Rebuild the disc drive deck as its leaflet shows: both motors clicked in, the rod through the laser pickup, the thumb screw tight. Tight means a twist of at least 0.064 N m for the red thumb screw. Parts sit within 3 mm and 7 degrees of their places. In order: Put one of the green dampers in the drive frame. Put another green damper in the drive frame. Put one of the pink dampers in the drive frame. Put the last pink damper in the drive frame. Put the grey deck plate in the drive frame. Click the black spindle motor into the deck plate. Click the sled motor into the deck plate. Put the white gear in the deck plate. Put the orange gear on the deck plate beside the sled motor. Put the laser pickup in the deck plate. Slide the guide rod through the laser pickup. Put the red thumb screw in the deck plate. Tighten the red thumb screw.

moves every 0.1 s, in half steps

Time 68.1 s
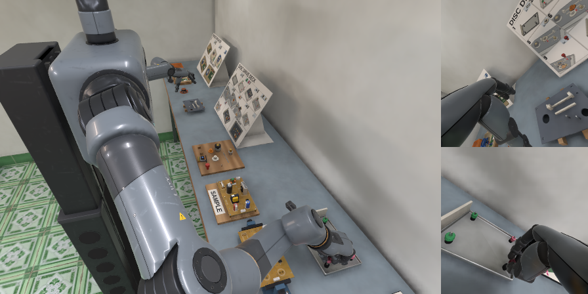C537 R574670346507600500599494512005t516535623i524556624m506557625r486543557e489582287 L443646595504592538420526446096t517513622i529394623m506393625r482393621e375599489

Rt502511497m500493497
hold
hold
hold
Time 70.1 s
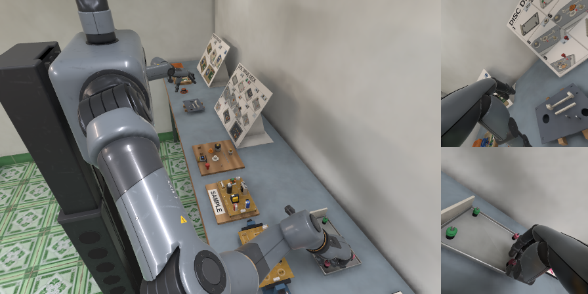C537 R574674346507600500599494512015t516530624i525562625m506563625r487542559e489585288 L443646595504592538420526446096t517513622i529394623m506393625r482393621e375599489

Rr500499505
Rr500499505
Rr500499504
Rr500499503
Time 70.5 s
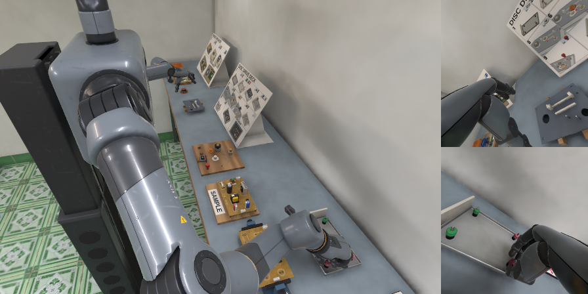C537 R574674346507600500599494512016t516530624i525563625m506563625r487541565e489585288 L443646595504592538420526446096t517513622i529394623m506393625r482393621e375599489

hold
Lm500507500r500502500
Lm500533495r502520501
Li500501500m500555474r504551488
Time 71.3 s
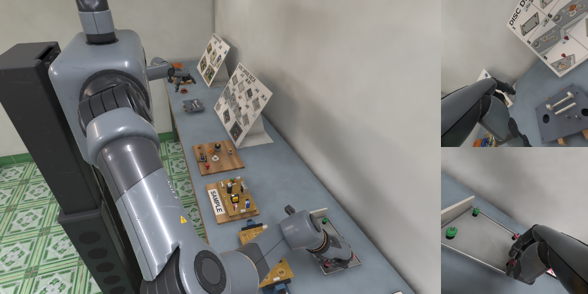C537 R574674346507600500599494512016t516530624i525563625m506563625r487540567e489585288 L443646595504592538420526446071t517513622i529395624m506456579r487460570e375599489

Lm500501495r500500495
R500498500 L500502500498500499500t500497501i499508502r500500498
R500490500 L504508499496500501500t500492502i499513502
R500480500 L508514500492502500500t500489501i499515498m500500499
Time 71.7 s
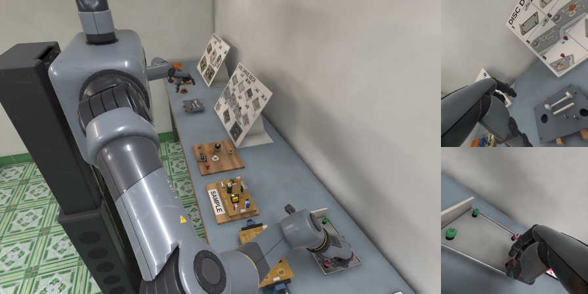C537 R574672346507600500599493512016t516530624i525563625m506563625r487540567e489585287 L444648595504593536420525445060t517508623i528405625m506456575r487460567e376599490

R500472500 L511516499490502499500t500490501i499511495
R498464501501500498500t501498500i500503500m500502500 L511518499489502501500t500490498i499510489
R489448501500500494500t501492500i501508500m500508500 L511520499489502501500t500489492i499512487
R479434502500500492500t500492500i501509500m500509500 L511520499489502501500t500488486i499511489
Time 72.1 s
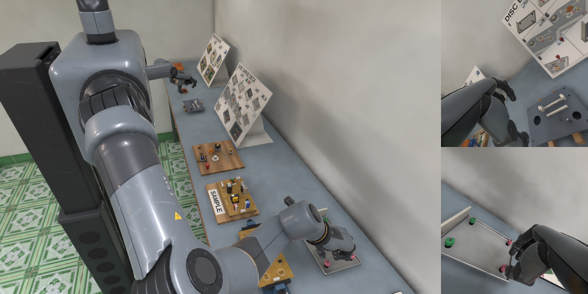C537 R573663346510600500599490512025t517526624i525568625m506568625r487540567e488580285 L446652595505596528419520445037t517493619i527422612m506456575r487459567e378598493

R460432501501500490500e475450472 L509518498489502501500t500489486i499509494
R445438502500500487500t500497500e469446470 L510518501489502501500t500490491i500502498
R429452506500498485500 L511518499491502502500t500494498i500501500
R419466507502498488500 L511518499491502502500i499506499m500500499r500500499
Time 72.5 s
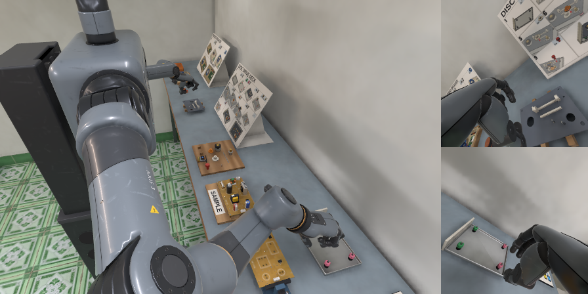C537 R561650347519598500597481513033t517522624i526572625m506572625r487540567e481569278 L449656595504598521418516445024t517482609i526427609m506456575r487459567e381597497

R415476506502500488500 L509518498489502501500t500499499i500502500m500500499
R417482506502500488500 L511518499489502501500t500496498i500503499
R427488505501500490500 L511518499489500501500t501488496i500508497m500500498r500500498
R444490504500500492500 L510520501489500501500t500500499i500500501m500500501r500500501
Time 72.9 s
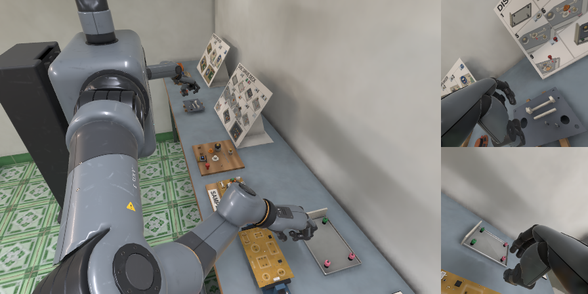C537 R545646348528596501595472512034t517522624i526572625m506572625r487540567e474562275 L451660594504599513418511444013t518474606i526434607m506456573r487459565e384597500

R468496503 L511520499489502501500t499502501i500497502m500500501
L513518500491502502500t499504501
L511518499491502503500t500501501
L511518499489502501500i500499500
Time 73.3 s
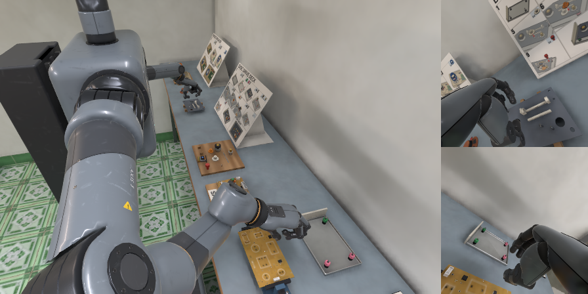C537 R542646349529596501595471512034t517522624i526572625m506572625r487540567e473561274 L453664594503600506417505445019t517478607i526430609m506456575r487459567e389597503

L510518501489502501500
L511518499491502502500
L506510500
L502502501498500501500
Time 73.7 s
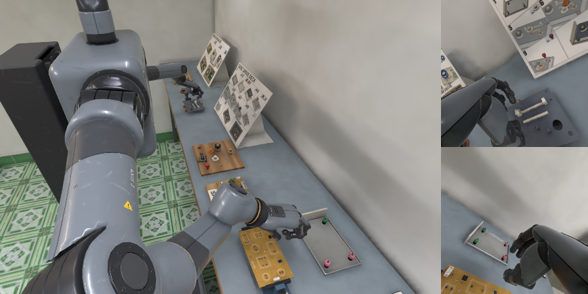C537 R542646349529596501595472513034t517522624i526572625m506572625r487540567e473561274 L455667594502600500416502446019t517478608i526429609m506456575r487459567e394597505

hold
hold
hold
hold
L505522491502500499500
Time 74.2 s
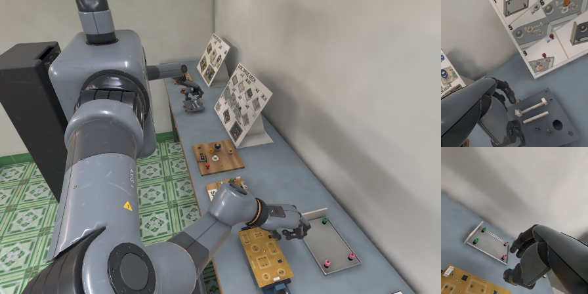C537 R542646349529596501595472513034t517522624i526572625m506572625r487540567e473561274 L455668594502600500416502446019t517478608i526429609m506456575r487459567e394597505

L509540484
L506542485
L504530495502500501500
L502516499
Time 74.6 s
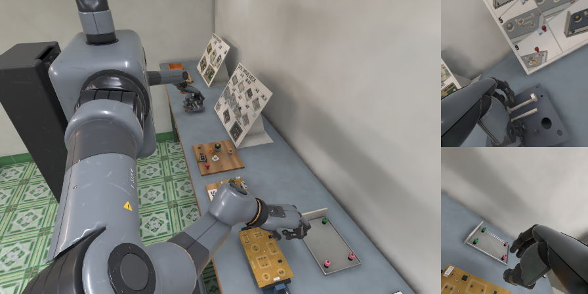C537 R542646349529596501595472513034t517522624i526572625m506572625r487540567e473561274 L456675591502600502416503446019t517478607i526429609m506456575r487459567e396601504

L500506500
hold
hold
Lt500498501i500503500
Lt500495501i500505500
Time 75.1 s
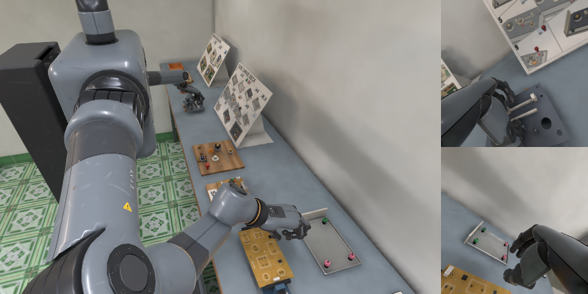C537 R542646348529596501595472513034t517522624i526572625m506572625r487540567e473561274 L456675591502600502416503446017t517477607i526431609m506456575r487459567e396601504

Li500505500
Lt500496500i500505500
Li500505500
Lt500499500i500505500
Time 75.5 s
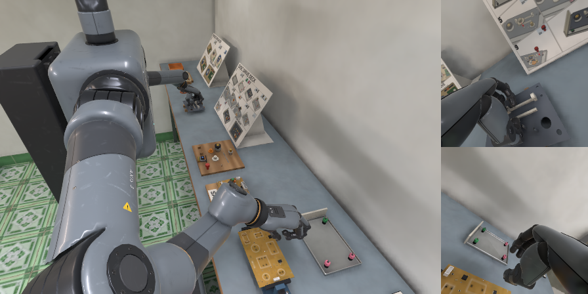C537 R542646349529596501595472512034t517522624i526572625m506572625r487540567e473561274 L456675591502600502416503446011t517474607i525437609m506456575r487459567e396601504

Lt500502500i500501499
Lt500498499i500503498m500500499r500500499
Lm500500498r500500498
Lt501496500i500504499m500500497r500500497
hold
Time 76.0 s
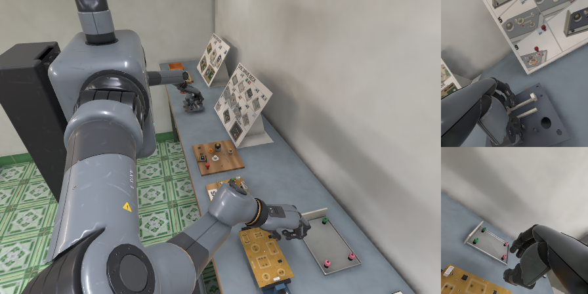C537 R542646348529596501595471512034t517522624i526572625m506572625r487540567e473561274 L456675591502600502416503446010t517473607i525437609m506456572r487459565e396601504

hold
Lt500497499r500500499
L500502500
L500498500
L500494500
L499492502
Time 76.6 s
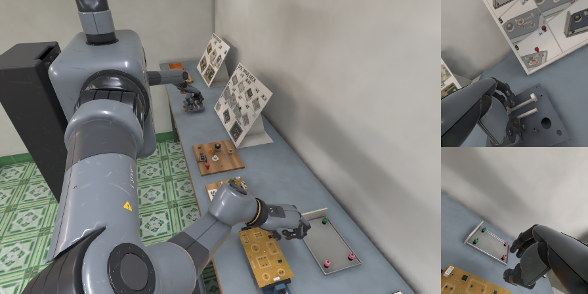C537 R542646349529596501595472513034t517522624i526572625m506572625r487540567e473561274 L456675591502600501416502446009t517472608i525437609m506456572r487459563e395600503

L500490500t501496499i500506498m500500499
L500486500
L500484500t501494498i499507497m500500499r500500499
L500482500t501493497i499508496m500500499
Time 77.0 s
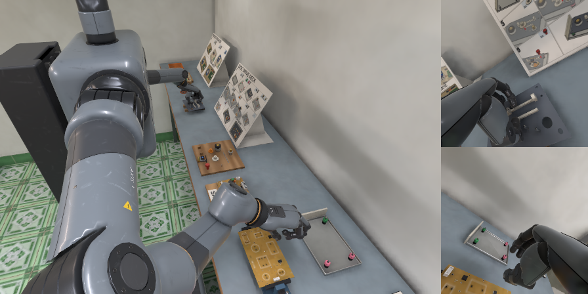C537 R542646349529596501595472512034t517522624i526572625m506572625r487540567e473561274 L456672591502600502416503446009t517473608i525438610m506456571r487459563e394600504

L500480500
L500478500t501491497i499509496m500500499r500499499
L498474499
L501474498t501490496i499510495m500500499r500500499
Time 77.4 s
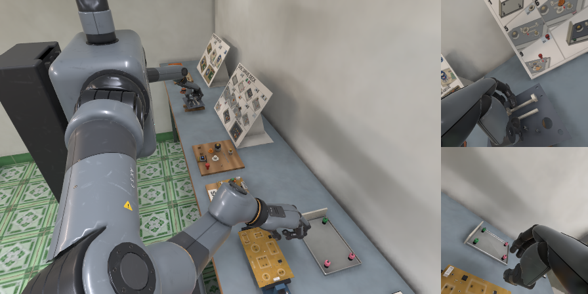C537 R542646349529596501595472513034t517522624i526572625m506572625r487540567e473561274 L456668591502600502416503446009t517473609i525438610m506456570r487459562e392598504

L500484500
L500494500t502489495i499511494m500500498r500500499
L500498500
Lt502487494i499512493r500499499
L501496498
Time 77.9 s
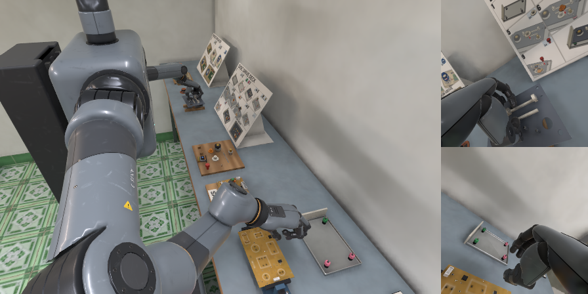C537 R542646349529596501595472513034t517522624i526572625m506572625r487540567e473561274 L456666591502600502416503446009t517473609i525438610m506456568r487459561e391597504

L502476494500496500500t502486494i499513493m500500499r500500499
L504452487500494500500
L511438472500494500500t503485493i499514492r500500499
L516438453500492500500
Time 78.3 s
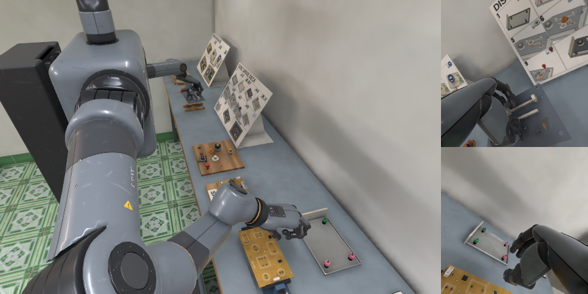C537 R542646349529596501595472513034t517522624i526572625m506572625r487540567e473561274 L457657588502600502418503443009t517473609i525438610m506456567r487458560e386595502

L521452435498490499500t503484492i499515491m500500499r500500499
L527472423498490499500
L529488417498492501500t503482491i499516490m500499498r500500499
L530496415498492501500
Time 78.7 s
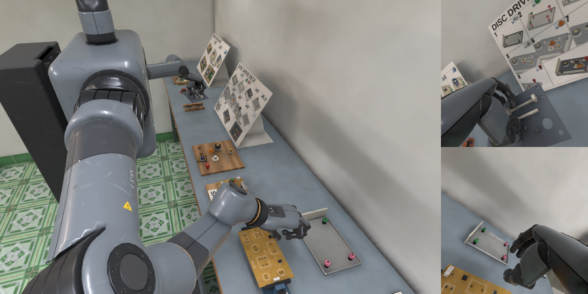C537 R542646349529596501595472512034t517522624i526572625m506572625r487540567e473561274 L463650573502600501422502437009t517473609i525438610m506456566r487458559e379597495

L528500414498492499500t503481491i498517490r500499499
L528500414500492500500
L528500414499492502500t504480490i499518489m500500499r500499499
L530500415498492501500
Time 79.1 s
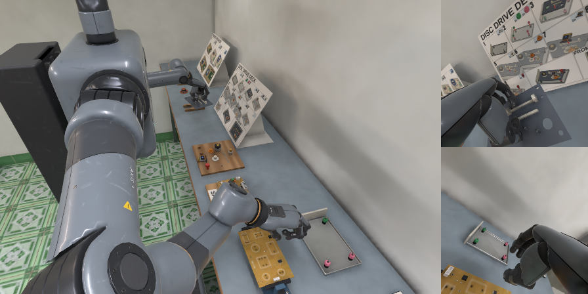C537 R542646349529596501595472512034t517522624i526572625m506572625r487540567e473561274 L469650554501600501427502432009t517473609i525438610m506455565r486457558e376602486

L530500415498490499500
L528498414498490499500
L528498414498492501500
L528500414499492502500
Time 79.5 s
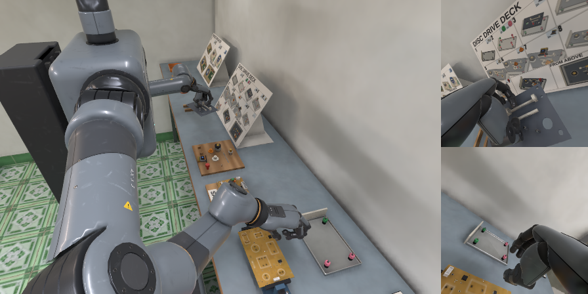C537 R542646349529596501595472513034t517522624i526572625m506572625r487540567e473561274 L475650536501600500432501427009t517473609i525438610m506455564r486457557e377608478

L530500415499492502500
L530500415498492499500
L527500416498492499500e514518473
L527500416498492501500e518518476
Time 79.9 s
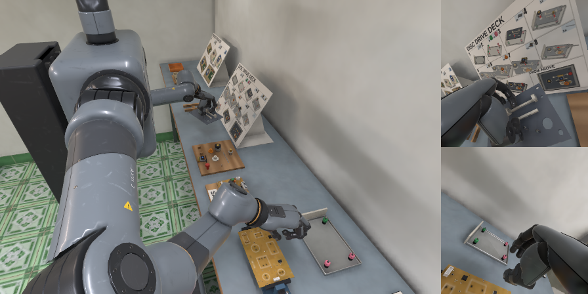C537 R542646349529596501595472512034t517522624i526572625m506572625r487540567e473561274 L481650518501600500437501423009t517473609i525438610m506455564r486457557e379614471

L528498414498492501500e522522475
L528498414498490501500e525524472
L528500414498490501500e527524473
L530500415498492499500e531524474
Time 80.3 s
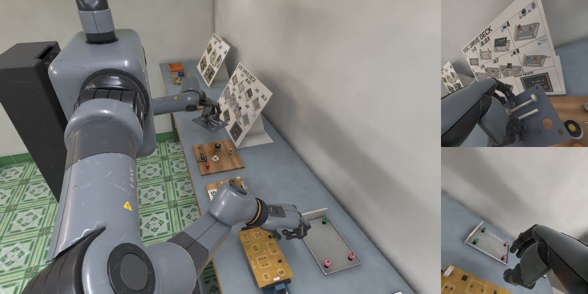C537 R542646349529596501595472513034t517522624i526572625m506572625r487540567e473561274 L487650499500600499443499418009t517473609i525438610m506455564r486457557e385618465

L527500416500492500500
L527500416499492502500
L528500414498492501500
L530500415498492501500
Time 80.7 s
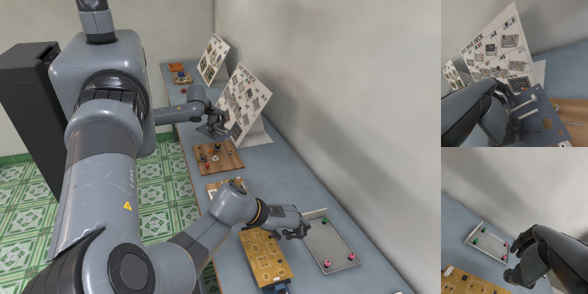C537 R542646349529596501595472513034t517522624i526572625m506572625r487540567e473561274 L493650481500600499448499415009t517473609i525438610m506455564r486457557e392623458

L530500415498490501500e545518476
L533498418498490499500e551516498
L543496425498492499500e566518516
L554496437498492501500e584518513
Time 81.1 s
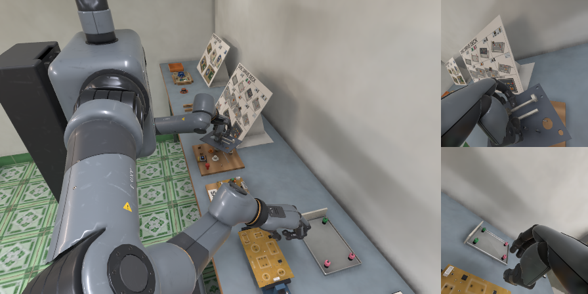C537 R542646348529596501595472512034t517522624i526572625m506572625r487540567e473561274 L500650463500600499454499411009t517473609i525438610m506455564r486457557e404627457

L566492461498492501500e590516498
L572490484498492501500e585510488
L561490497498494499500
L544492505498496499500
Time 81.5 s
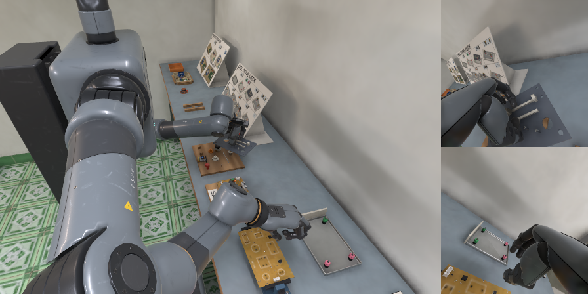C537 R542646349529596501595472512034t517522624i526572625m506572625r487540567e473561274 L514648458499600498459498409009t517473609i525438610m506455564r486457557e422629456

L524494505
hold
L499500502
Lt504479489i499519489m500500499r500500499
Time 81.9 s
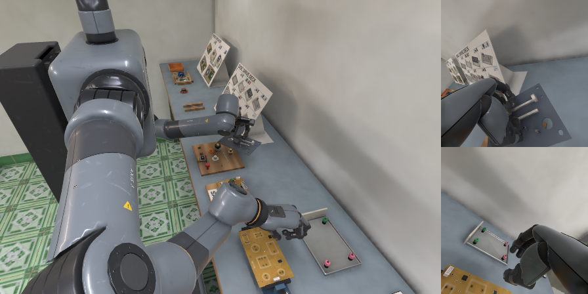C537 R542646349529596501595472513034t517522624i526572625m506572625r487540567e473561274 L518648459499600497460497408009t517473609i525438610m506455564r486457557e425629455

hold
hold
B500500497
B500500488
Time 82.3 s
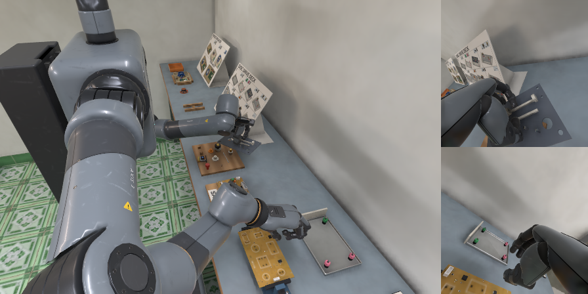C537 R542646348529596501595472512034t517522624i526572625m506572625r487540567e472561274 L518648459499600497460497408009t517473609i525438610m506455563r486457556e425629455

B500500475
R499500498 L501498498 B500500461
L501498496 B500500450
B500500440
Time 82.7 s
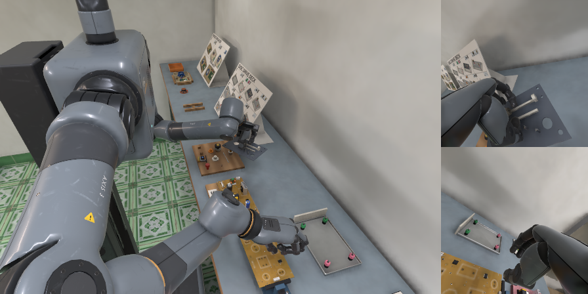C537 R537646336528596498596472503034t517522624i526572625m506572625r487540567e460561270 L524648448499600497451497413009t517472608i525438610m506455563r486457556e431629454

R499498498 L499498498 B500500433
B500500427
B500500424
R498500499 B500500422
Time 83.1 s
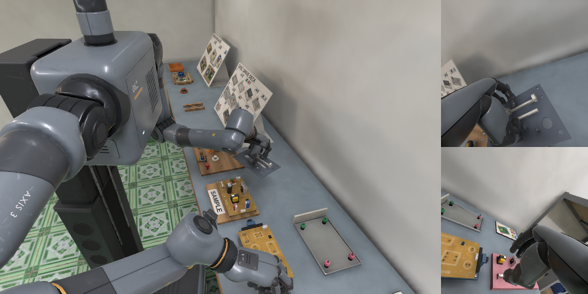C537 R522645313527596492594472483034t517522624i526572625m506572625r487540567e433560264 L533648425499600498434497425009t517472608i525438611m506455563r486457556e444629451

B500500423
B500500426
L500500500 B500500432
B500500440
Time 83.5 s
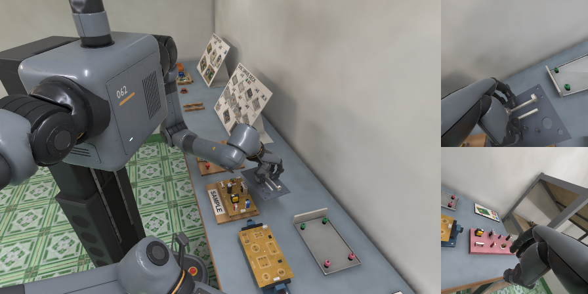C537 R502646292525596486588472462034t517522624i526572625m506572625r487540567e405560264 L537648399498600498419497441009t517472608i525438611m506455563r486457556e456629444

B500500449
R501500502 B500500460
L501498502 B500500472
B500500486
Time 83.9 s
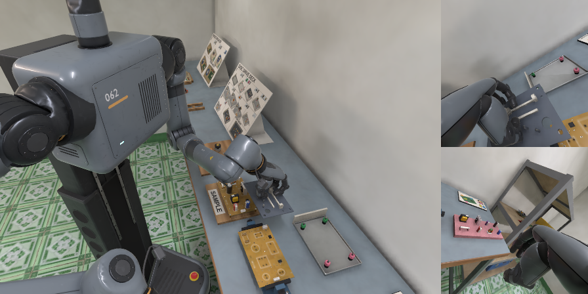C537 R489646283523596483583472451034t517522624i526572625m506572625r487540567e389561267 L537648385498600498412498452009t517472608i525438611m506455563r486457556e462629439

R504500501 L501500504
hold
hold
hold
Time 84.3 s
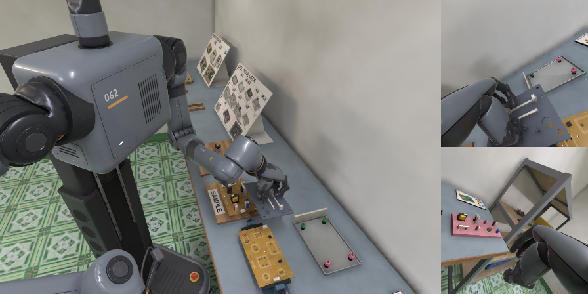C537 R489646282523596483582472451034t517522624i526572625m506572625r487540567e388561268 L538648384498600498412497453009t517472608i525438611m506455563r486457556e462629439

hold
L523500494
L548502487
L570504481
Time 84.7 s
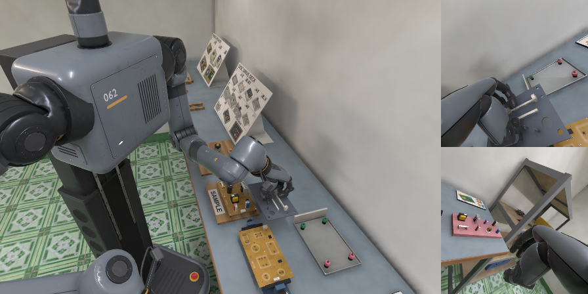C537 R489646283523596483582471451034t517522624i526572625m506572625r487540567e388561268 L542648383498600498412497453009t517472608i525438611m506455563r486457556e466629437

L583504479e564490475
L586504478500502500500e586482492
L588504478e600472509
L588504478e601462511
